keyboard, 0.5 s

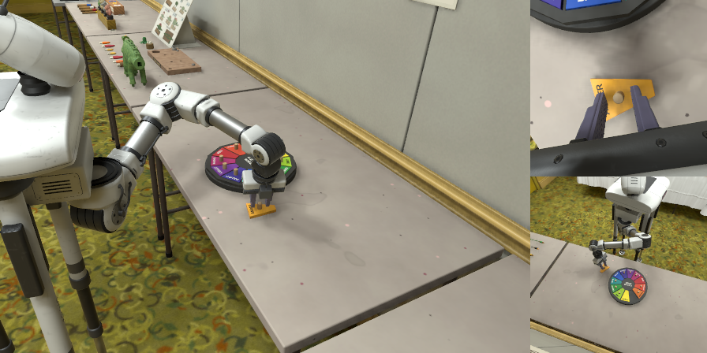R 13 680 958, -6 94 33, 98 1 17, 31. Base. Camera 715, 2 53 85, 100 -4 0

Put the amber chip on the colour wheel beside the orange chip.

> f6 x31
